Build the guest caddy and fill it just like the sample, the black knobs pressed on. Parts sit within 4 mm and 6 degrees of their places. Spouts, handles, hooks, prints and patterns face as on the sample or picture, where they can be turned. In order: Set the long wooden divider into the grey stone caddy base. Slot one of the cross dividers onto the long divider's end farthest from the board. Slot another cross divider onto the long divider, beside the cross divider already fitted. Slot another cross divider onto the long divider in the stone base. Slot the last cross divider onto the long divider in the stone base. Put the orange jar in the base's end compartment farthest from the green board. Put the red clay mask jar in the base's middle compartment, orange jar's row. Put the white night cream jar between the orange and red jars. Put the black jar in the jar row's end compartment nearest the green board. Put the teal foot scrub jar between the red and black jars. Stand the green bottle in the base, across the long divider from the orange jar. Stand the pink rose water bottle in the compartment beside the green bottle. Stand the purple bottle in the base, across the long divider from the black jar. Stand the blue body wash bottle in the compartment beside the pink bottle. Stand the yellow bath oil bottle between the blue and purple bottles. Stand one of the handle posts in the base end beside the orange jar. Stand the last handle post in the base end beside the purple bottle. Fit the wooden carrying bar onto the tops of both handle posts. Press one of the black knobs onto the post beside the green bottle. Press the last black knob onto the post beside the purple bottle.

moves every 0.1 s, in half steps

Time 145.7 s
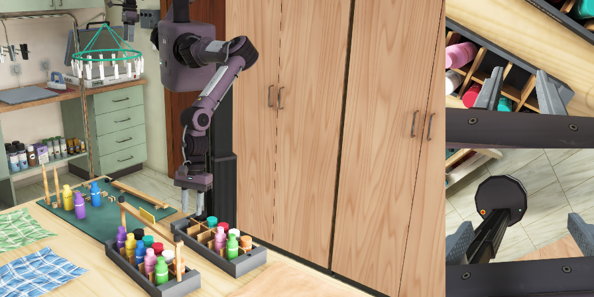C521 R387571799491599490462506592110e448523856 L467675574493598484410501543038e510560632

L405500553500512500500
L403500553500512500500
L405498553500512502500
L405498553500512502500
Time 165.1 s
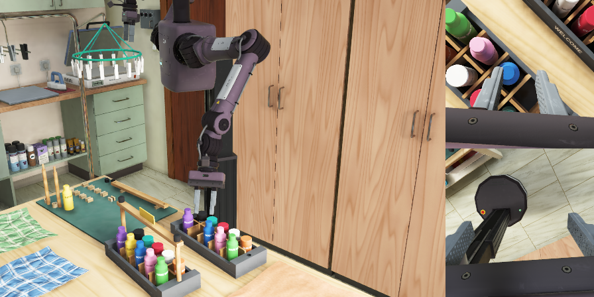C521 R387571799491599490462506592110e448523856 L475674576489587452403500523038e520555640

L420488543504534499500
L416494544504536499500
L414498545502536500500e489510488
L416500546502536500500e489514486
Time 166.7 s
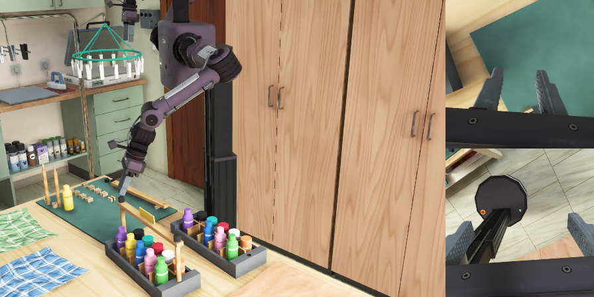C521 R387571798491599490462506592110e448523856 L405674614461591490474500597038e495569624

L421498547500536498500
L421498549501536498500
L423498549501536496500
L423498547499536496500e424522491
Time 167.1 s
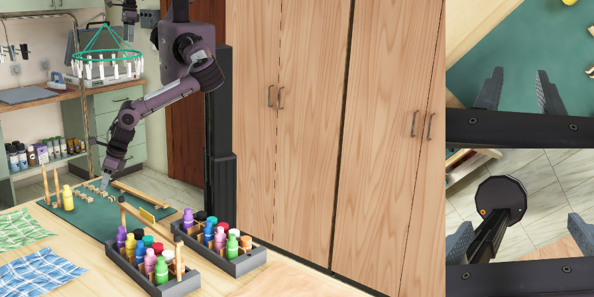C521 R387571798491599490462506592110e449523856 L387675624462592501502500600038e480576621

L423500547500536498500e421520496
L424500544500536498500e418518500
L424500546500536498500
L424498546498536499500
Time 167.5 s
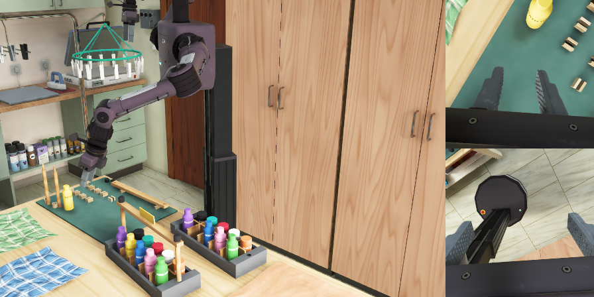C521 R387571799491599490462506592110e449523856 L369675634465593511529500596038e462580621

L424500546497534497500
L428502543497534497500
L437506539500530498500
L450510532500524498500
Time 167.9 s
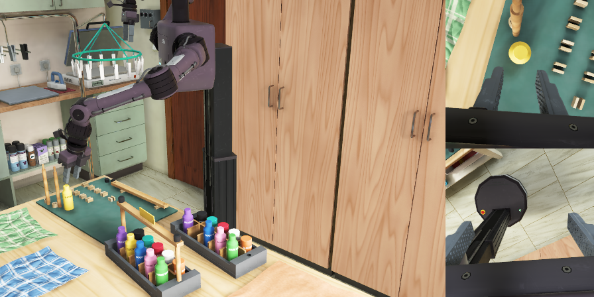C521 R387571799491599490462506592110e449523856 L353676643471594518552500585038e443583626

L468512520498516500500
L484514512498508500500
L497512505
hold
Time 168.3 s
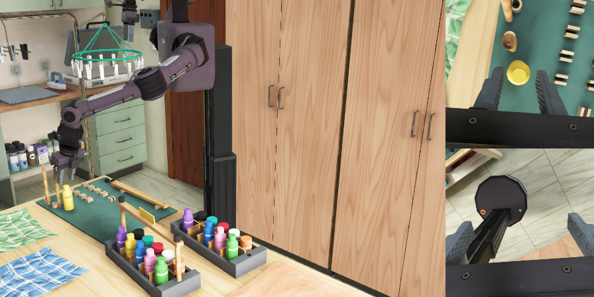C521 R387571799491599490462506592110e449523856 L348679646473594520559500581038e436584629

hold
hold
hold
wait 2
L504498499
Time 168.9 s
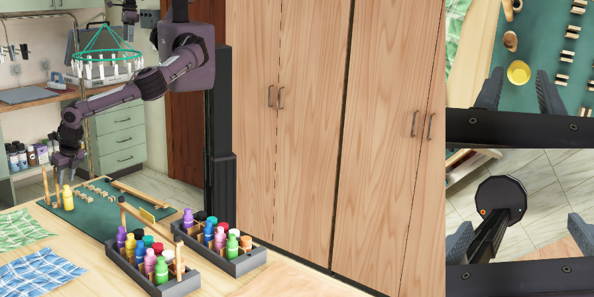C521 R387571799491599490462506592110e449523856 L348679646473594520559500581038e436584629

hold
hold
hold
L502516501
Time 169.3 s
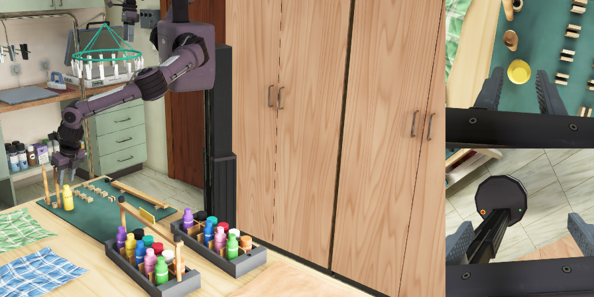C521 R387571799491599490462506592110e449523856 L348679646473594520559500581038e436584629

L502532501500502502500
L502534501
L502526501500500500500
L500514502
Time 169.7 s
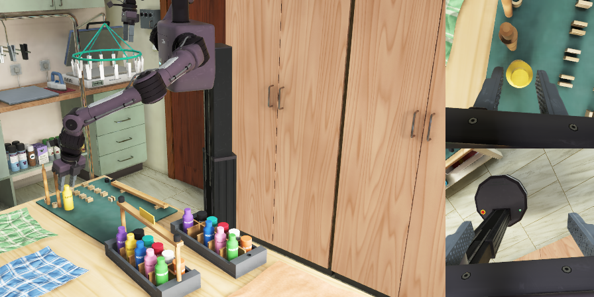C521 R387571799491599490462506592110e449523856 L349686646473594520559500580038e435588630

L502504501
hold
L502498501500500500481
hold
hold
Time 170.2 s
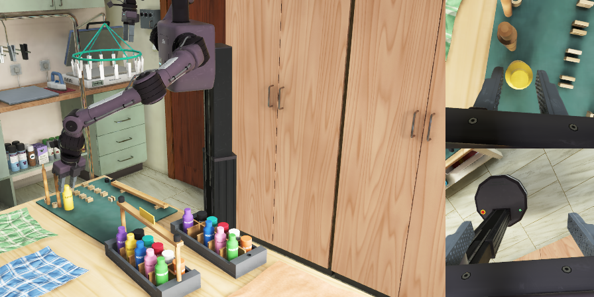C521 R387571799491599490462506592110e449523856 L349687646473594520559500580038e435588631

hold
hold
L502498500500500500497
hold
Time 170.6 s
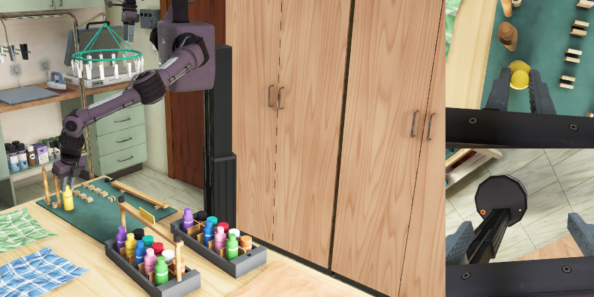C521 R387571799491599490462506592110e449523856 L348687646473594520559500580021e435588631

L502498501500500500497
hold
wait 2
L502484501
L506472499500498502500
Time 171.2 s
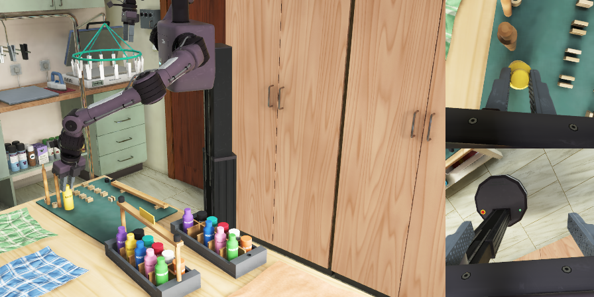C521 R387571799491599490462506592110e449523856 L349686646473594520559500580021e435587631

L518468490500488502500
L535470482500478500500
L550474476500470500500
L557478472500466500500
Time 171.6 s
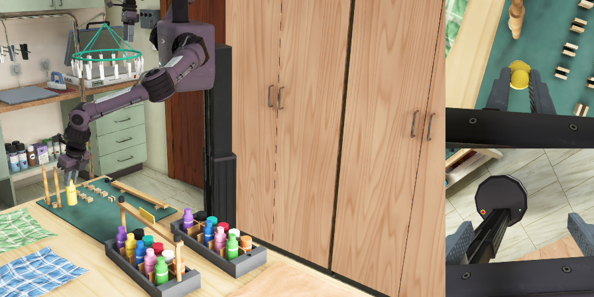C521 R387571799491599490462506592110e449523856 L355680642470594516547500589021e445585625

L559480470500464500500
L559482470500462500500
L559484470500462500500
L557484470500464500500
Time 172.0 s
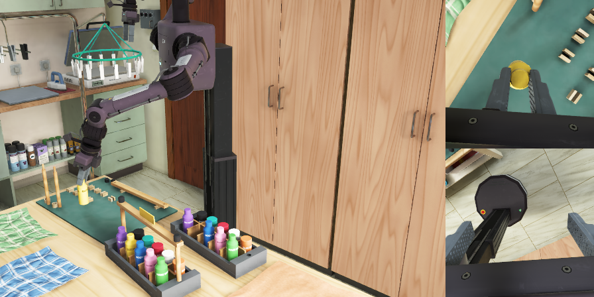C521 R387571799491599490462506592110e449523856 L368676635466594506520500598021e460582621

L559484470500464500500
L559484470500462500500
L561484470500462500500
L559484470500464500500
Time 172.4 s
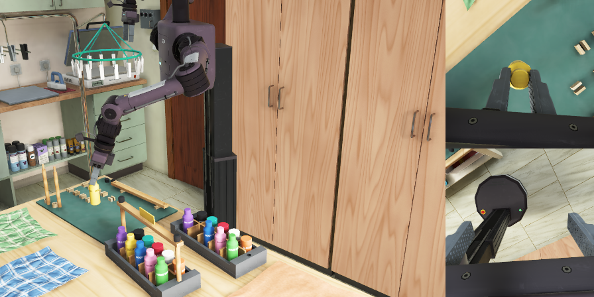C521 R387571799491599490462506592110e449523856 L381673628466594497491500600021e473578620

L559484470500464500500
L561484471500462500500
L561484471502462500500
L561484470500462500500
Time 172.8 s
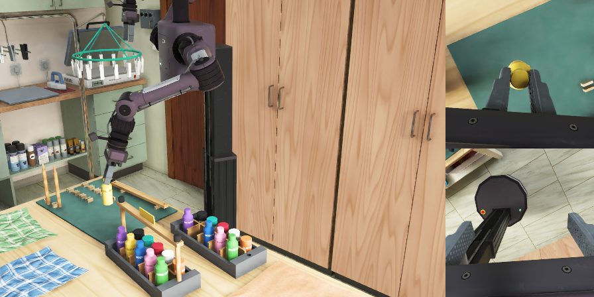C521 R387571799491599490462506592110e449523856 L394669621468594488463500593021e484574621

L561484470500464500500
L561484471500464500500
L561484471500462498500
L561482471500462498500
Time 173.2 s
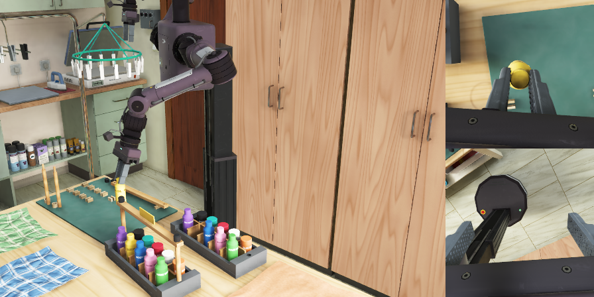C521 R387571799491599490462506592110e449523856 L407666614473594479438500578021e493569623

L559482472500464500500
L561484471500464500500
L564484473500462500500
L564484473500462500500e534490515
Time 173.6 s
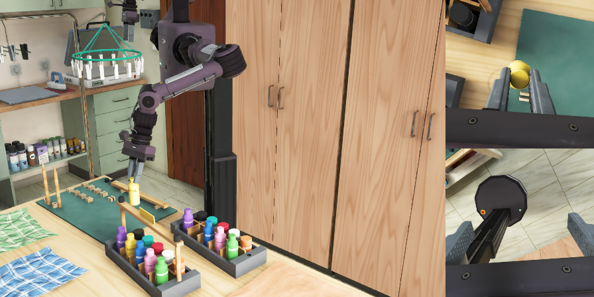C521 R387571798491599490462506592110e449523856 L420663607480594472418500558021e502565627

L561484471500462500500e533494517
L561484471500462500500
L564484473500464498500
L562482473498464499500
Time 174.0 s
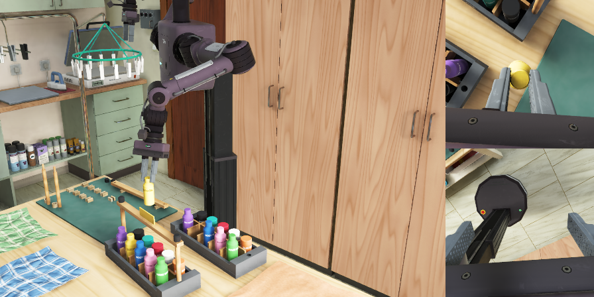C521 R387571798491599490462506592110e448523856 L434660601489594468405500532021e509562631

L562482473498462500500
L562484473500462500500
L564484473500464500500
L562484475500464500500
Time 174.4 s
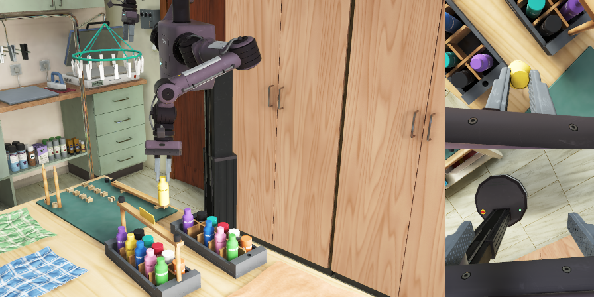C521 R387571798491599490462506592110e448523856 L447656594498594466400500504021e514560634

L564484475500462498500
L562486473500462500500
L562494475500462500500e515498513
L562502475500462498500e510504508
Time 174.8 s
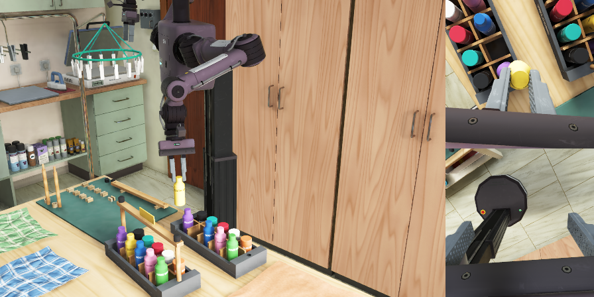C521 R387571798491599490462506592110e448523856 L461654588508594467403500475021e517558637

L560520476500464498500
L559538478500466500500
L543554484498474500500
L527562492498484500500
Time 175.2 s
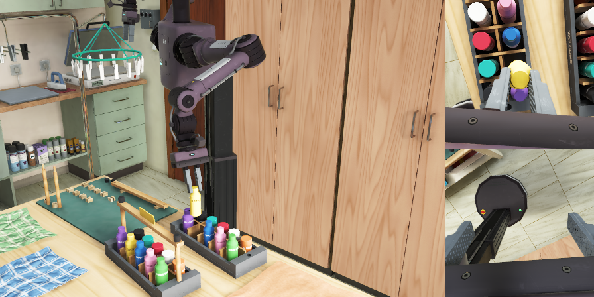C521 R387571798491599490462506592110e449523856 L473663582516594470412500452021e516559636

L512552497
L505532503500498500500
L501514504
hold
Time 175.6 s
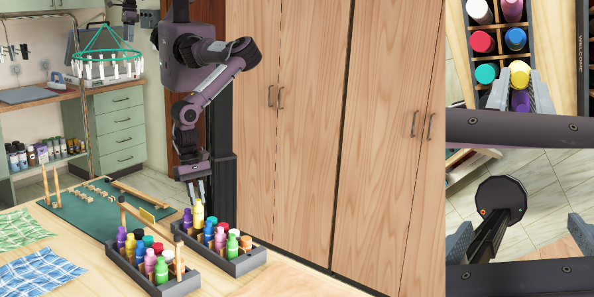C521 R387571798491599490462506592110e449523856 L475671582517594471414500449021e513561634

hold
hold
hold
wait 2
L499496504
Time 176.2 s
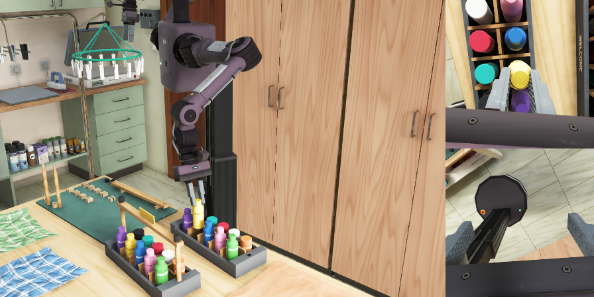C521 R387571798491599490462506592110e449523856 L475671582517594471414500449021e513561634

hold
hold
hold
L501516504
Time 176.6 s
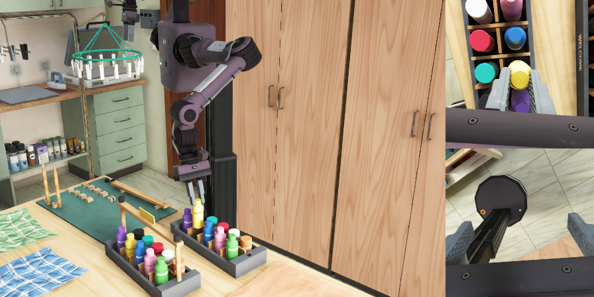C521 R387571799491599490462506592110e449523856 L474671582517594471414500449021e513561634

L501536504
L501550504
L500552502
L500542502
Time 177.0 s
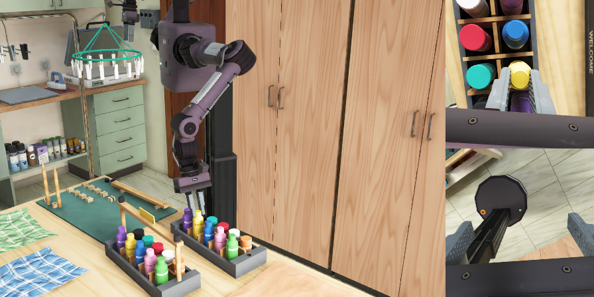C521 R387571798491599490462506592110e449523856 L474683582518594471414500449021e508563630

L501526504500500500517
L501510504
hold
L503500503
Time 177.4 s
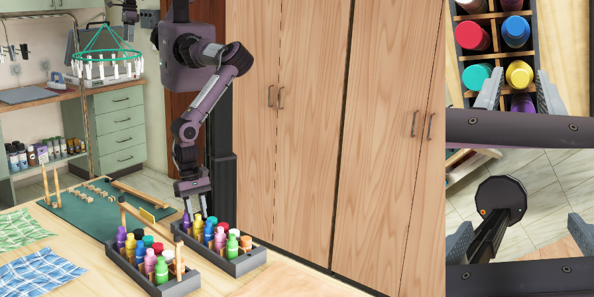C521 R387571799491599490462506592110e449523856 L474685582517594471414500449038e506564629

hold
hold
hold
hold
hold
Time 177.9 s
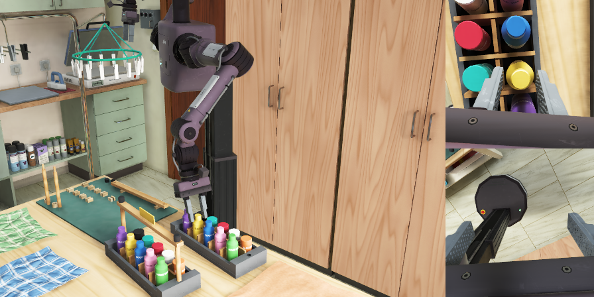C521 R387571798491599490462506592110e449523856 L474685582517594471414500449038e506564629

L500484502
L499470502500502500492
L491458506500506500500e524492515
L478450513498512500500e526494516
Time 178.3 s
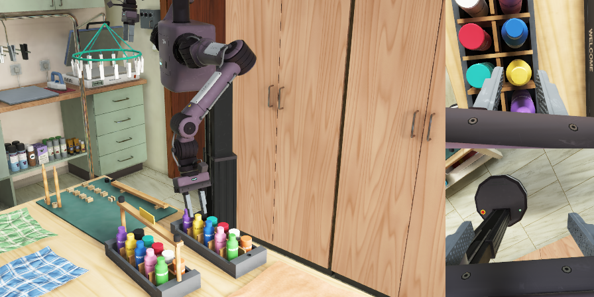C521 R387571798491599490462506592110e448523856 L473680583517594470413500451038e509563631

L460456522498522500500
L447470527500532498500
L439478529500536498500
L435484529500536500500
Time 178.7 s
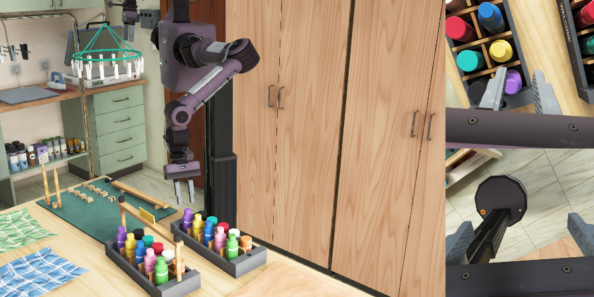C521 R387571799491599490462506592110e448523856 L463672588511594467404500471030e511562632

L433490530498536500500
L433492532498538500500
L435490531498538500500
L435490531498536500500
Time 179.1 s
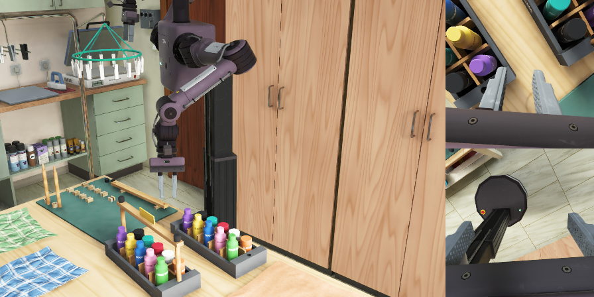C521 R387571798491599490462506592110e448523856 L448671594501593464400500499030e508563630

L436492533498536500500
L436492533500538500500
L436492533500538502500
L436492533499536502500
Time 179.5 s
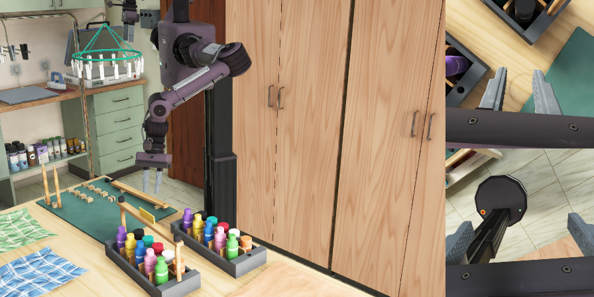C521 R387571798491599490462506592110e448523856 L433669601490593465404500527030e504565628

L436490533498536500500
L436490533498538500500
L436492533498538500500
L436492533500536502500
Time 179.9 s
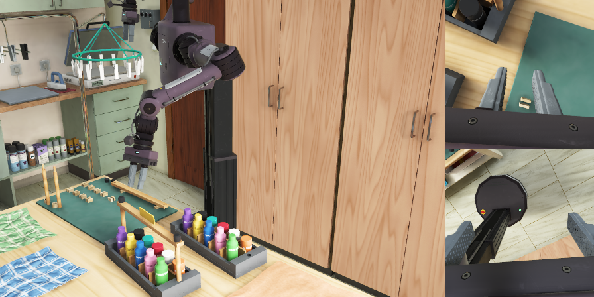C521 R387571799491599490462506592110e449523856 L419668608480593468415500553030e498567625

L436490533500536502500
L436490533498536500500
L436490533498538500500
L436492533500538502500
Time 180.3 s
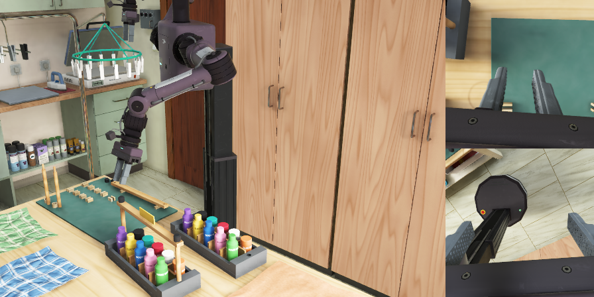C521 R387571799491599490462506592110e449523856 L404666614472592474434501575030e491570623

L436492535500536502500
L438492535499536502500
L438492535499536502500
L438490535500536502500e453508492
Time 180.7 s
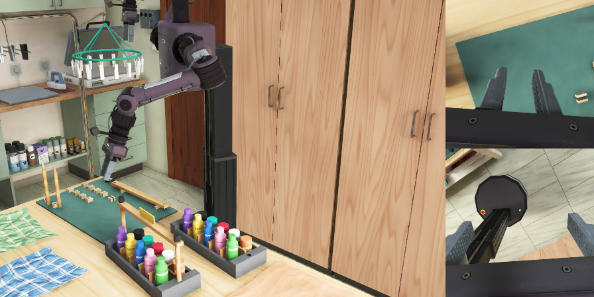C521 R387571799491599490462506592110e449523856 L390665622465592483457500590030e483574621

L436490535500538500500
L436490533499538502500
L439492537500536502500
L441490536500536502500
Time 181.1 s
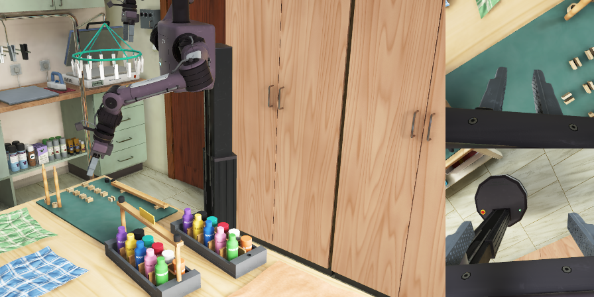C521 R387571799491599490462506592110e449523856 L375663629461592494484500599030e472575620

L440490534499536502500
L440492534499538502500
L439492537500538500500
L439490537500536500500
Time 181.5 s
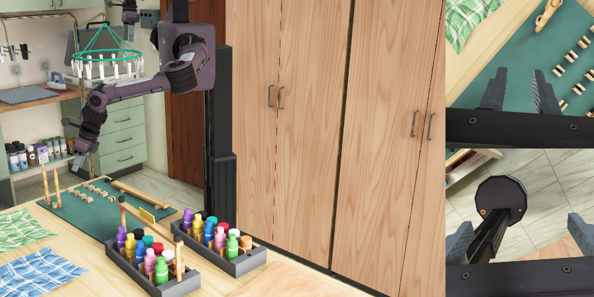C521 R387571799491599490462506592110e449523856 L362662637460592505513500599030e460577620

L438490535500536502500
L442492534500536502500
L442492534500536502500
L444492533500536502500
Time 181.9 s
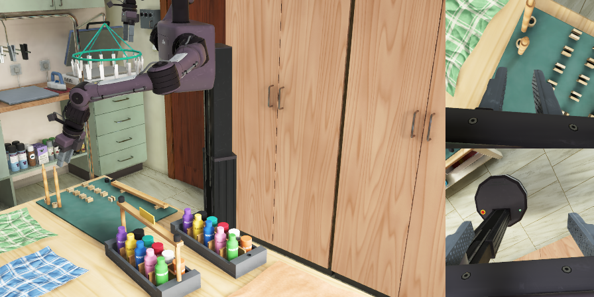C521 R387571799491599490462506592110e449523856 L348660644462591517540500592030e446578624

L451494530500532502500
L459496526500526502500
L473504518500518500500
L488508509500510500500
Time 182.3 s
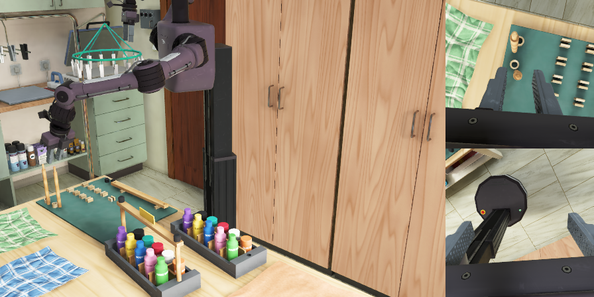C521 R387571799491599490462506592110e449523856 L338660649466591524558500581030e435578628

L497504503
hold
hold
hold
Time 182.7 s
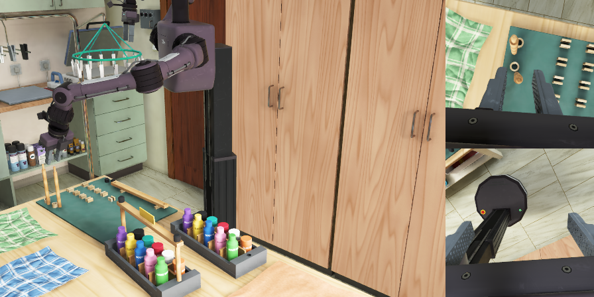C521 R387571799491599490462506592110e449523856 L338661650466591525559500581030e433578629

hold
hold
L502500501
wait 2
L504498501
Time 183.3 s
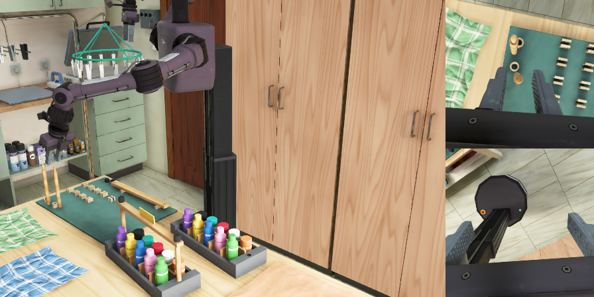C521 R387571799491599490462506592110e449523856 L338661650466591525559500581030e433578629

hold
hold
L502512500
L502528500
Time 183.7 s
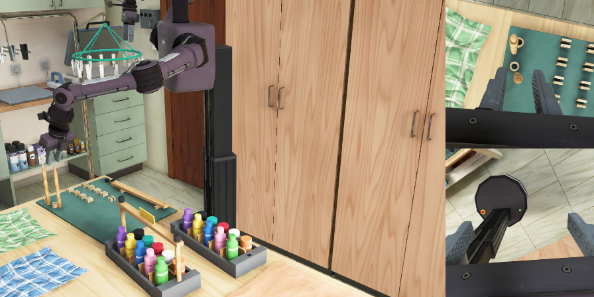C521 R387571799491599490462506592110e449523856 L338662650466591525559500581030e434579629

L502542501
L502548500
L502550500
L502546501
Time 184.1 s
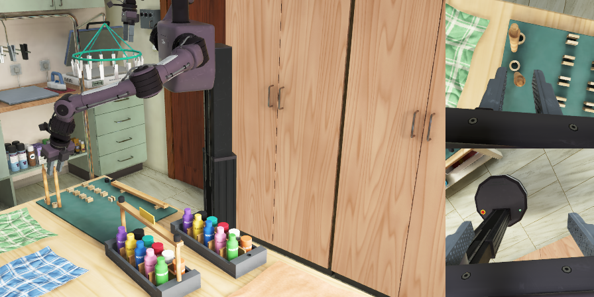C521 R387571799491599490462506592110e449523856 L338673649466591525559500581030e432583631

L502536501
L502526501
L504514501
hold
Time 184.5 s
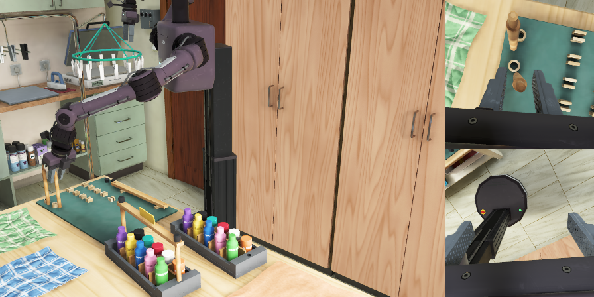C521 R387571799491599490462506592110e449523856 L338679650466591525559500581030e431586632

hold
L502496501500500500470
hold
hold
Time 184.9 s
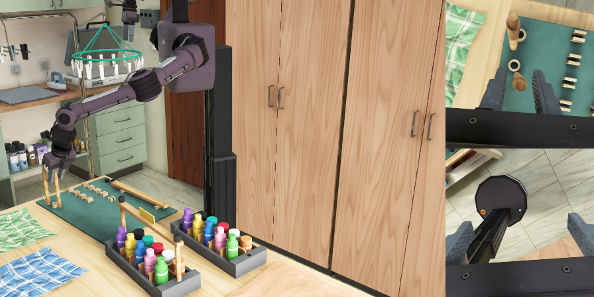C521 R387571799491599490462506592110e449523856 L338679650466591525559500581030e431586632

hold
hold
hold
hold
hold
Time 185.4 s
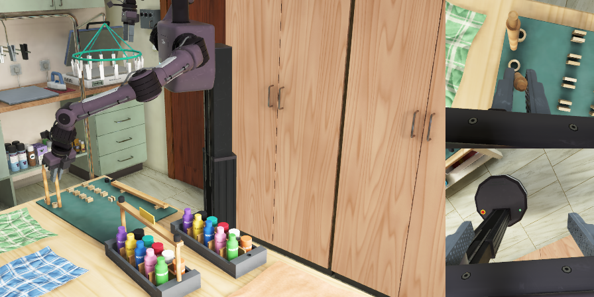C521 R387571799491599490462506592110e449523856 L338679650466591525559500581012e431586632

L500486500
L504472499
L520464489498494500500
L540464478500488500500
